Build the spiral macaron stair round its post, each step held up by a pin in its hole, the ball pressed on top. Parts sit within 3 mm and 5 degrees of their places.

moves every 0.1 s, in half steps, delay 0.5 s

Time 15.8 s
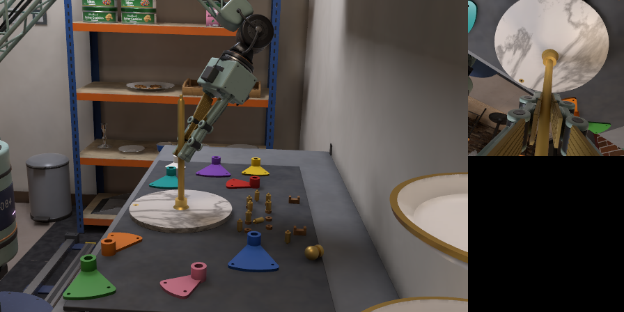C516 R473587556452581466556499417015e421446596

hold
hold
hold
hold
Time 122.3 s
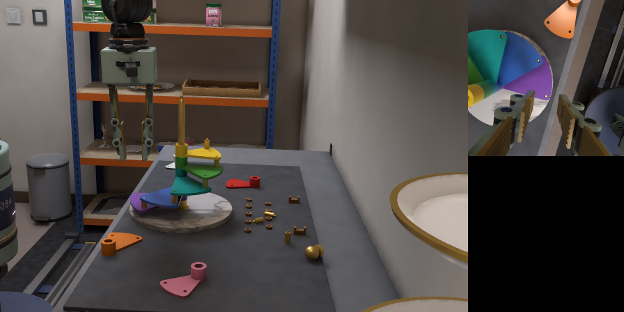C516 R442587548502600501401502490040e369414582

R501538388
R501536392494498500500
R501530408
R502524430
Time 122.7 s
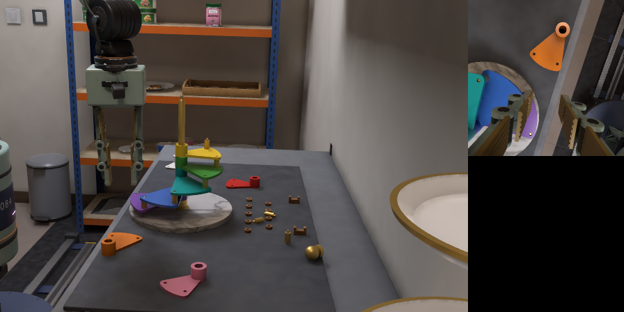C516 R440595526501600502401501489045e375420568

R502516454
R502510472496500500500
R502504486
hold
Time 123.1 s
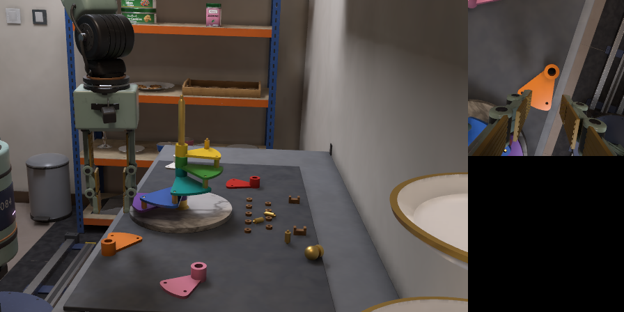C516 R440602505500600502401500487049e380427553

hold
hold
R500522500
R500542500
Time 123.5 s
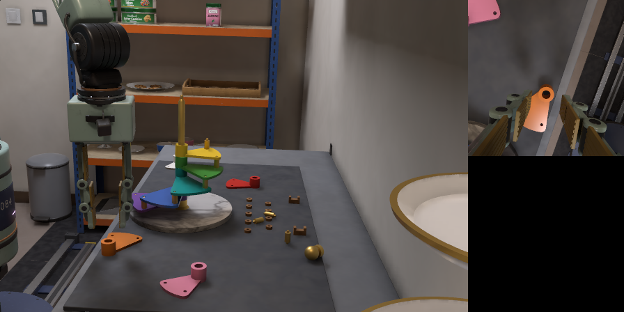C516 R440605496500600501401500487049e381432546

R502550500
R500540500
R502534500
R500534500
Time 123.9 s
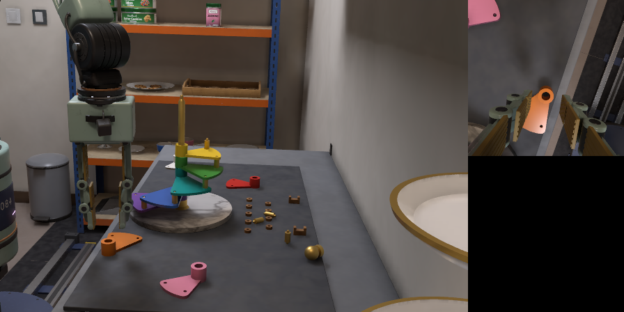C516 R440606496500600500401500487049e382432546

R500520500
hold
hold
R500500500500500500460
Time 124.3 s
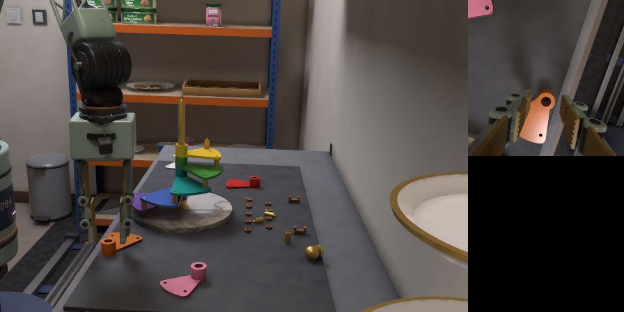C516 R440615496500600500401500487049e386436543

R500500500500500500460
R500500500500500500460
hold
R500500500500500500461
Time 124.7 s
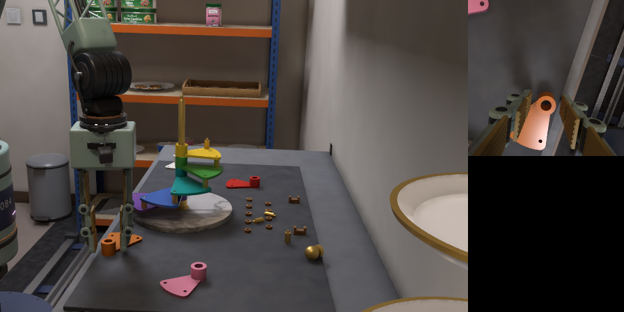C516 R440618496500600500401500487049e388438541

hold
hold
hold
R500478500
R500452502
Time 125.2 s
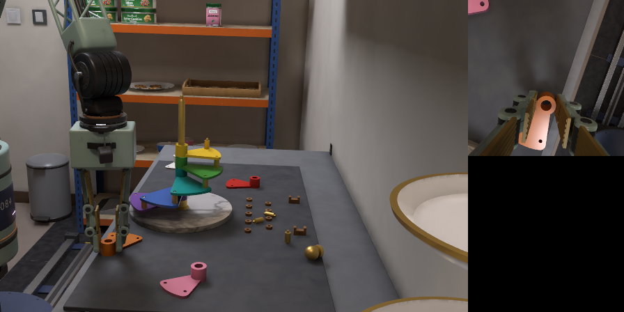C516 R440618496500600500401500487028e388438541

R502432506
R506426512
R512412520500502502500
R516398528500504500500
R518392534502506500500
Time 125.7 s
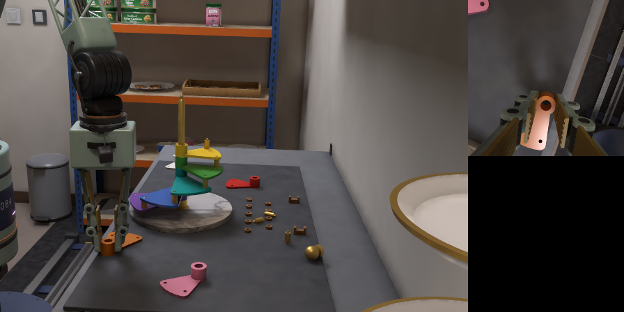C516 R440617495500600500401500487027e387437541

R518390536502506502500
R520390534502504502500
R520392534502504502500
R520392534504504500500
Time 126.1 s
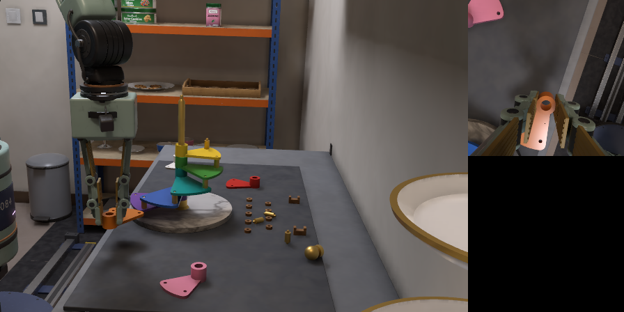C516 R441601498500600499401500487027e380429549

R520392534504506500500
R522394540502506500500
R526400548502506502500
R534412562502506502500
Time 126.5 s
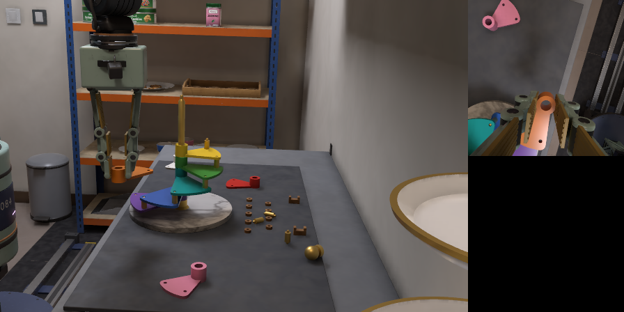C516 R445579505500600499400500491027e371420562

R545426574502506500500
R551448588502506500500
R553470596504504500500
R557492600504504500500
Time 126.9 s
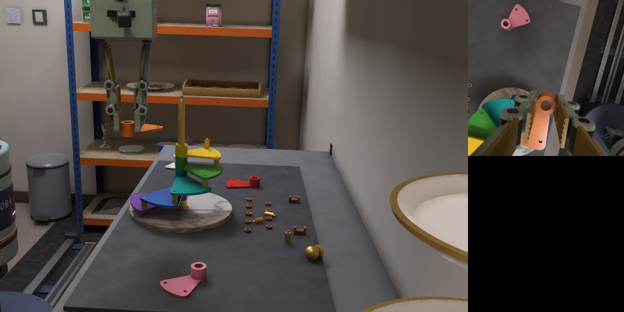C516 R449556512501600499400501495027e364414572

R555506600504504500500
R549512586504504498500
R536512566504504498500
R524510544
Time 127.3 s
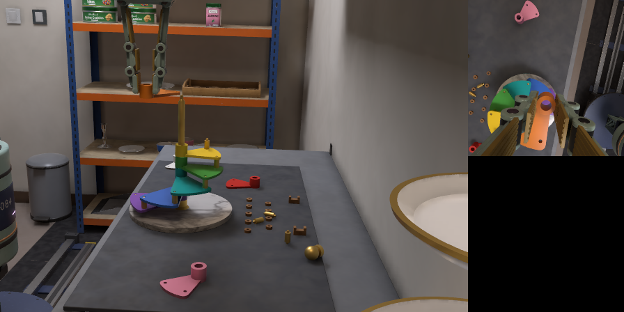C516 R457540527500600498400500500027e361411581

R516508526
R506504510
R502500502
hold
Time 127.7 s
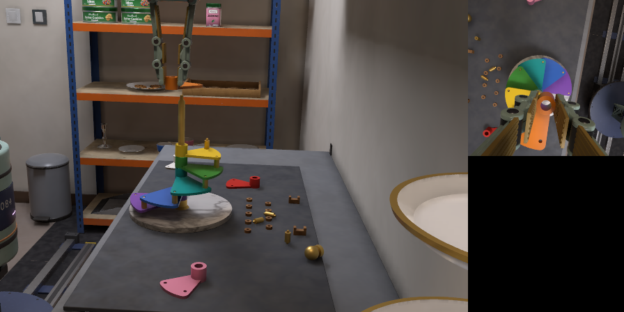C516 R468540547499600498400499503027e366412588

hold
R500512496
R502522494500500498500
R502528496
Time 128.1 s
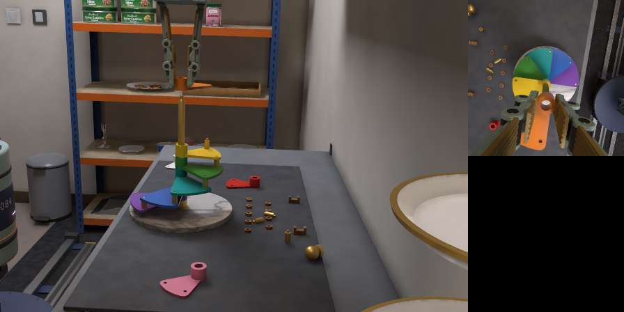C516 R471541553499600499400499504027e368412589

R500528500
R500532500
R500538500
R500554502
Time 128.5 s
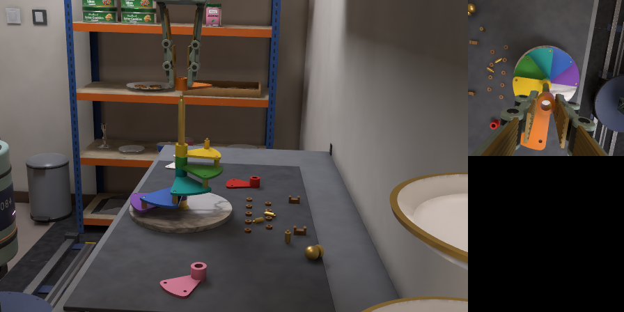C516 R471541553500600500400500504027e368412589

R500572502
R500582502
R500580502
R500566502
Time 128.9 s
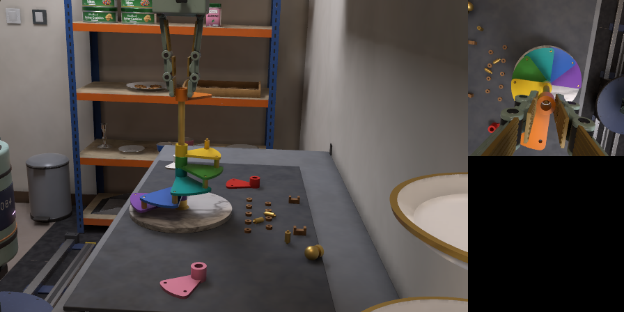C516 R472548552500600500400500504027e370413588

R500552502
R498530502
R500518500
R498508502
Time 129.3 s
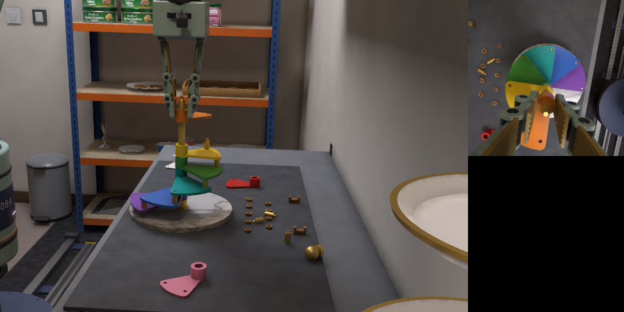C516 R472562553500600500400500504027e376416586

R500506502
R498504504
R500506504
hold
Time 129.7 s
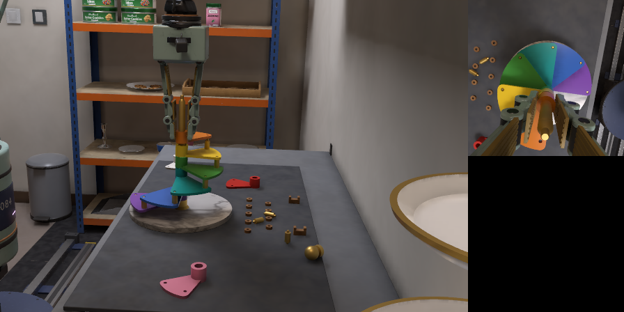C516 R472573553500600500400500504027e381419584

R500504502
hold
hold
hold
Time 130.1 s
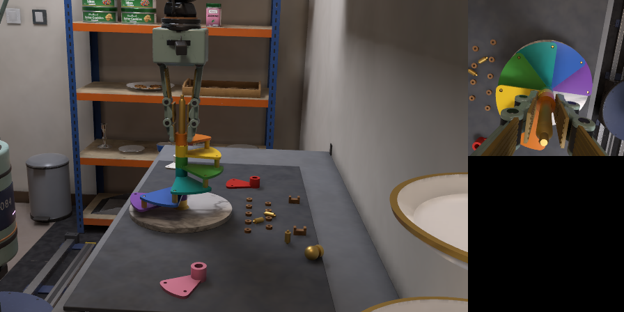C516 R471574554500600500400500504027e382419585

R500504500500502500522
hold
hold
hold
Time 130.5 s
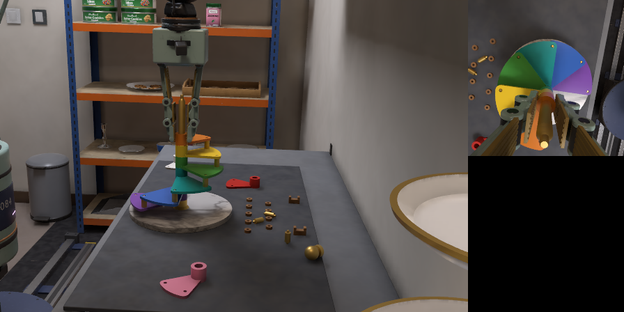C516 R471574554500600500400500504027e382419585

hold
hold
hold
hold
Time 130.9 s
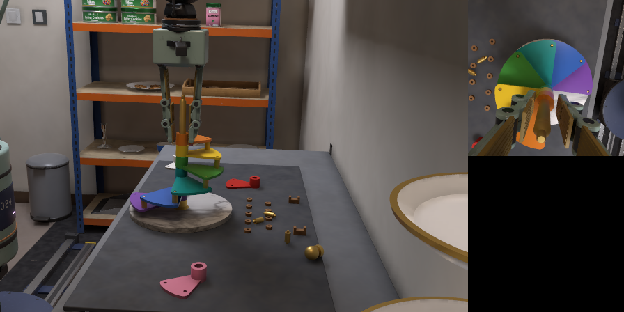C516 R471575554500600500400500505043e382419585

R500490480
R500480458
R504476444
R516484446500500500497
R544504448
R574522449500502500496
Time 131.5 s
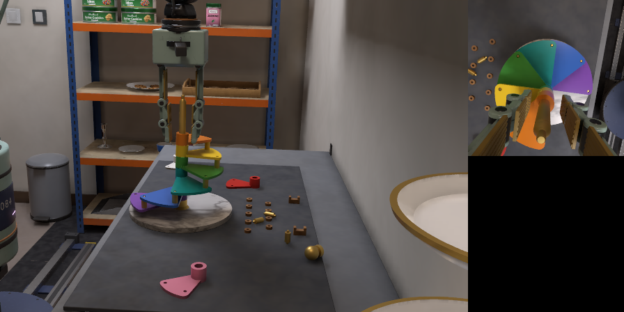C516 R471575554500600500400500505050e382419585

R594536451498504500500
R598540453498504500497
R598542457498504498500
R598548455498504498497
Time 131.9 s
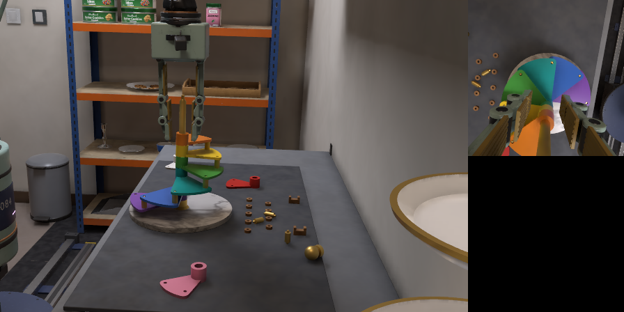C516 R473571543501600500400501505047e381420580

R596550457498504496500
R596556457496504496497
R590560459496504496500
R590566461498504496497
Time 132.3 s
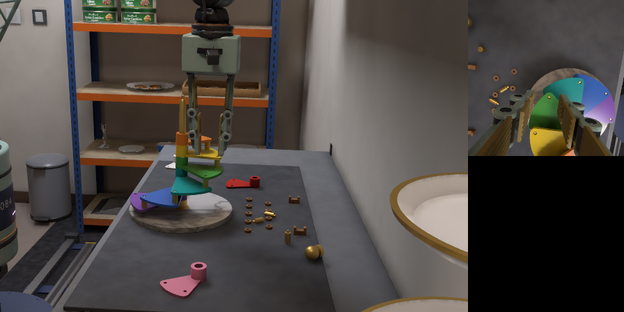C516 R492577533499600501400499507041e397431572

R586570463498504494500
R582572465498504494500
R566562472498504494500
R552550478
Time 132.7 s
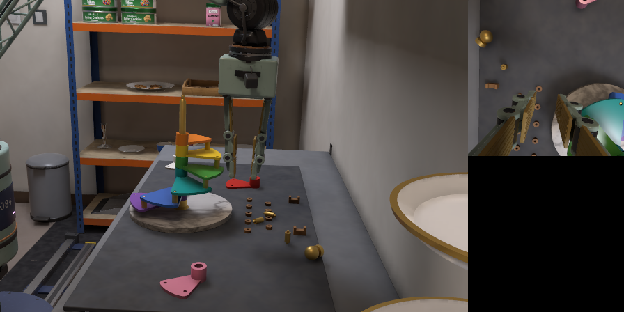C516 R511588524498600501401498510035e414447565

R534530486496502494500
R522520494496502496497
hold
R504502500
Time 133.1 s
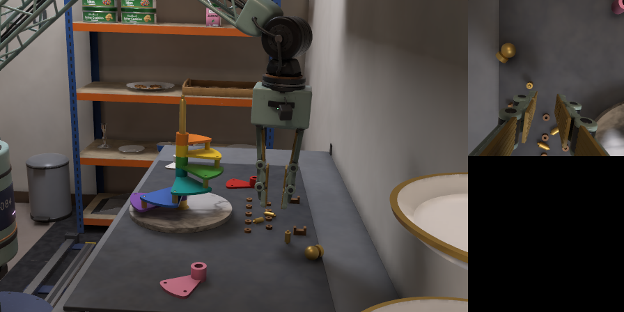C516 R528602516498600501401498513032e429466558

hold
hold
hold
hold
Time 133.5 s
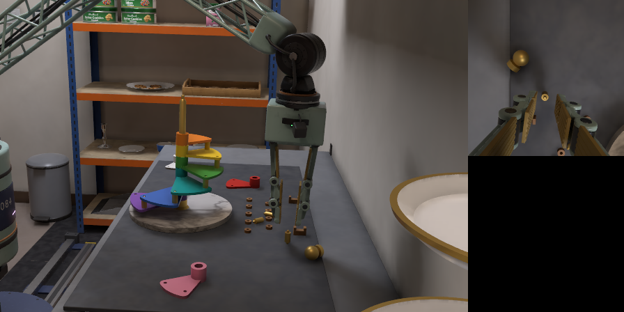C516 R535608514499600500401499514031e436476556

hold
R500516500
R500532500
R500540500
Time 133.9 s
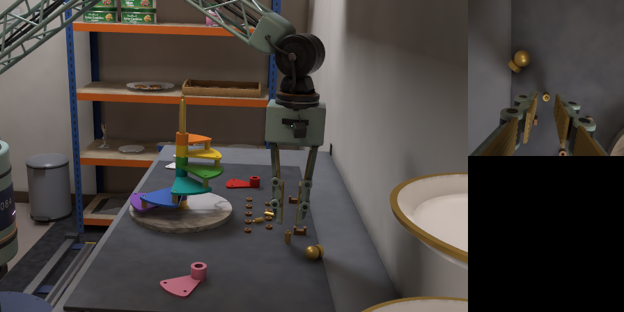C516 R535608514500600500401500514029e436476556

R500534500
R500530500
R500528500
R500516500
hold
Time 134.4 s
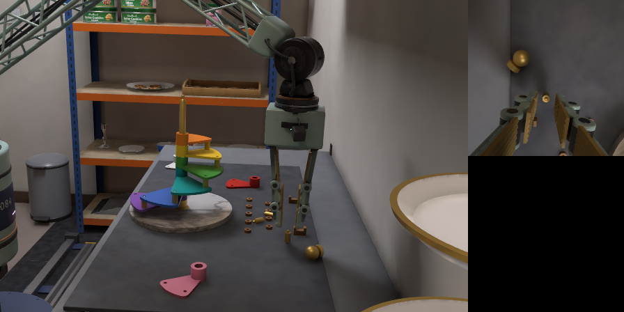C516 R535611514500600500401500514029e436477556

hold
R500500500500500500471
hold
hold
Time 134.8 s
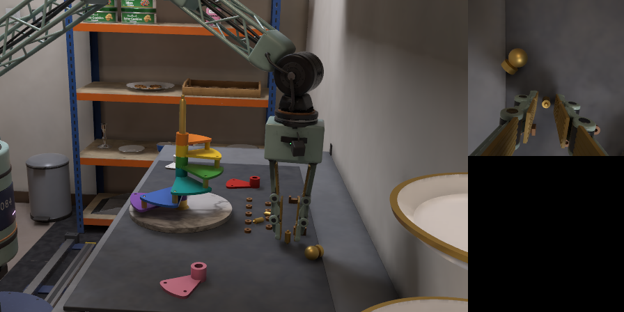C516 R535618514500600500401500514029e438480555

hold
hold
hold
hold
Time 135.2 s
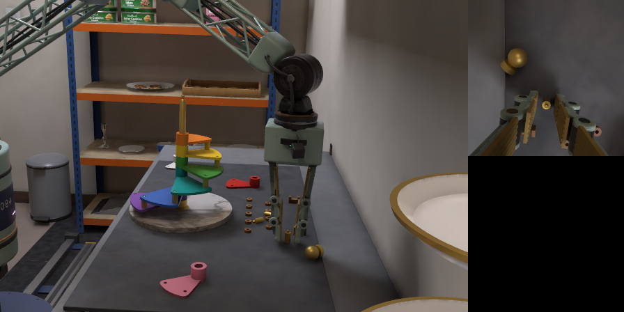C516 R535619514500600500401500514029e438480555

hold
R498476502
R496452508
R486432526
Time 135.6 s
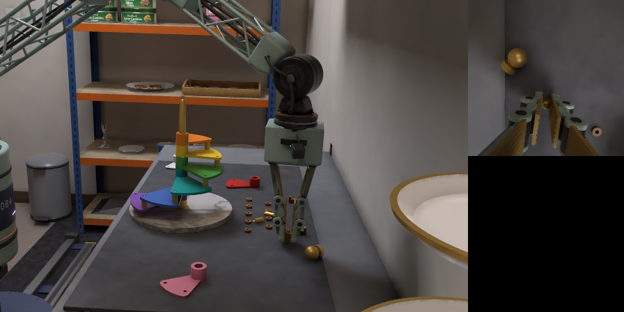C516 R535619514500600500401500514012e438480555

R478434546
R468428564
R463424576
R457426580
R451428578
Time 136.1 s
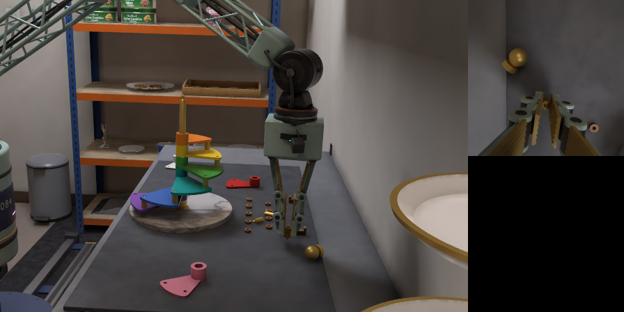C516 R534614514500600500401500514012e436478556

R443434576
R437438572
R428442569
R420444565
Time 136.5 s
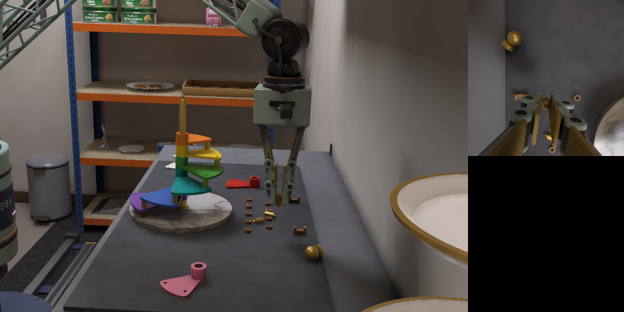C516 R528599526501600499401502514012e428462565

R412450561
R408454557
R408456557
R408454557
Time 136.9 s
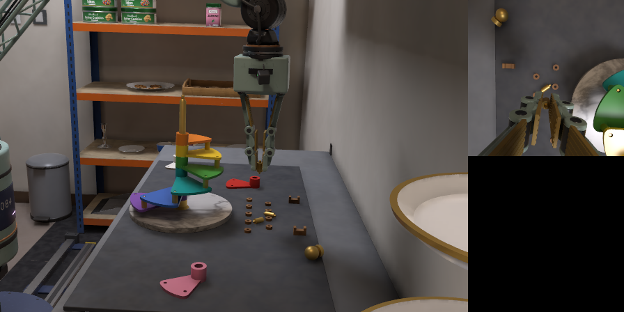C516 R517586542502600498401502514012e416445575

R408454557
R410456555
R424468547
R442484534
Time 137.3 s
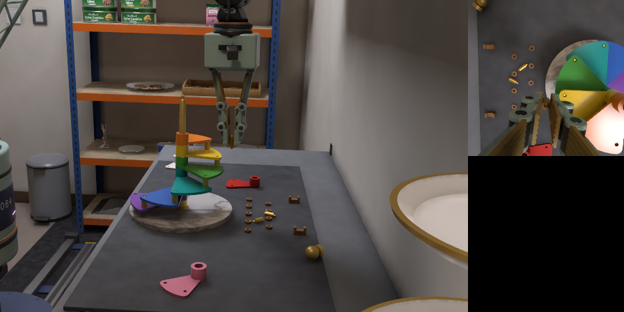C516 R499575555502600499401502514012e400430584

R468502518
R486512508
R500512500
hold
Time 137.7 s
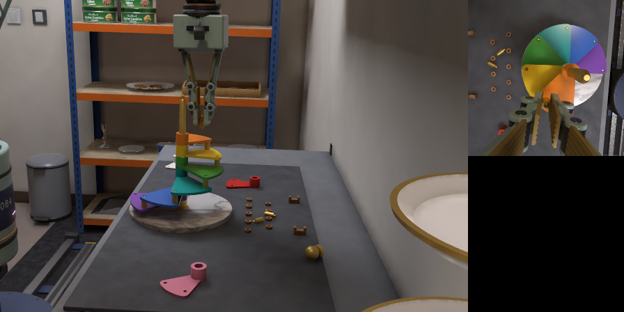C516 R481566567502600499401502514012e382418592

hold
R500500500
R500504500
R500516500
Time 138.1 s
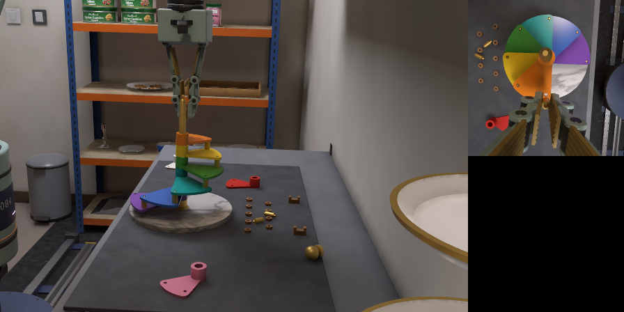C516 R472564572501600499401501514012e376415594

R500530500
R500532500
R500526500
R500518500
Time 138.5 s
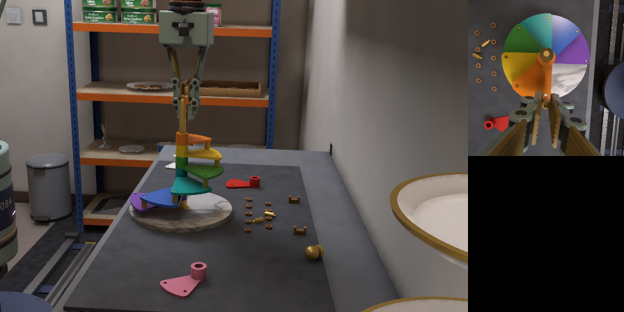C516 R472565572500600500401500514012e377415594

R500516500
R500512502
R500510500
hold
